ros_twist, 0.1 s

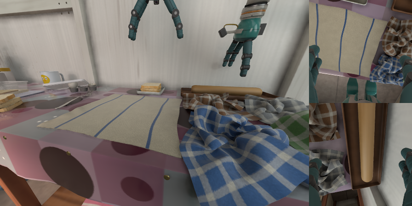R 642 -260 931, 20 -4 -98, 97 -13 20, 126, tips 0 -75 146, 12 74 147, -12 74 147. L 558 43 1029, 0 0 -100, 0 -100 0, 126, tips 0 75 145, 12 -74 147, -12 -74 147. Base. Head 6 20. Camera 187 9 937, 93 9 -35, 10 -100 0

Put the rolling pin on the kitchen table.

right_twist: {linear: {x: 0.010, y: 0.001, z: -0.010}, angular: {x: 0.00, y: 0.00, z: 0.00}}
right_gripper: {position: 0.112}
right_thumb: {thumb_x: 0.000, thumb_y: 0.060, thumb_z: 0.000}
right_index: {index_x: 0.000, index_y: -0.060, index_z: 0.000}
right_middle: {middle_x: 0.000, middle_y: -0.060, middle_z: 0.000}
left_twist: {linear: {x: 0.017, y: 0.032, z: -0.010}, angular: {x: 0.00, y: 0.00, z: 0.26}}
left_gripper: {position: 0.112}
left_thumb: {thumb_x: 0.000, thumb_y: -0.060, thumb_z: 0.000}
left_index: {index_x: 0.000, index_y: 0.060, index_z: 0.000}
left_middle: {middle_x: 0.000, middle_y: 0.060, middle_z: 0.000}
cmd_vel: {linear: {x: 0.000, y: 0.000}, angular: {z: 0.00}}
head: {pan: 0.00, tilt: 0.00}
